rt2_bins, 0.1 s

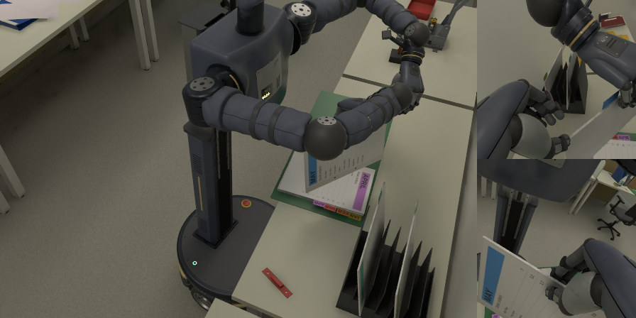R 330 70 1062, -13 -16 -98, -93 37 6, 0, tips 16 39 123, 21 53 126, 5 51 125, -12 50 121, -27 50 109. L 420 205 1103, -18 -39 -90, -65 74 -19, 21, tips 15 -29 125, 21 -65 125, 4 -65 126, -12 -65 122, -27 -67 109. Base. Camera 649 -904 1990, -39 56 -73, 82 58 0

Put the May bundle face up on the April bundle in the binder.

0 123 123 130 125 119 148 255 128 128 128 128 128 128 128 128 128 128 128 128 128 128 128 126 134 128 131 130 132 200 128 128 128 128 128 128 128 128 128 128 128 128 128 128 128 128 128 128
